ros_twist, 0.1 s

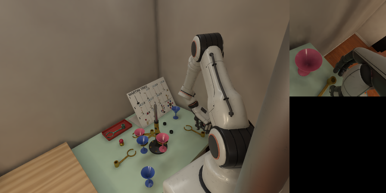R 421 -328 60, 5 2 -100, -90 -44 -5, 40, tips 21 36 176, 33 97 178, 9 97 177, -14 57 94, -30 56 84. Base. Camera -106 367 790, 78 -41 -48, -51 -86 -9

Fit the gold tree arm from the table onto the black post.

twist: {linear: {x: -0.004, y: 0.000, z: -0.093}, angular: {x: 0.00, y: 0.00, z: 0.04}}
gripper: {position: 0.040}
thumb: {thumb_x: 0.000, thumb_y: 0.000, thumb_z: 0.000}
index: {index_x: 0.000, index_y: 0.000, index_z: 0.000}
middle: {middle_x: 0.000, middle_y: 0.000, middle_z: 0.000}
ring: {ring_x: 0.000, ring_y: 0.000, ring_z: 0.000}
little: {little_x: 0.000, little_y: 0.000, little_z: 0.000}
cmd_vel: {linear: {x: 0.000, y: 0.000}, angular: {z: 0.00}}
